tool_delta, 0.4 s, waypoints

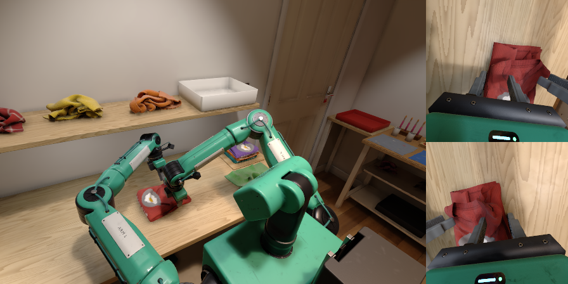R -115 701 681, -3 95 31, 58 27 -77, 46. L -194 700 802, 27 95 -15, 50 -28 -82, 46. Base. Camera 757, 3 51 86, 100 -7 0

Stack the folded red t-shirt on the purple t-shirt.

R494505530500500500500 L494495530 B500500500
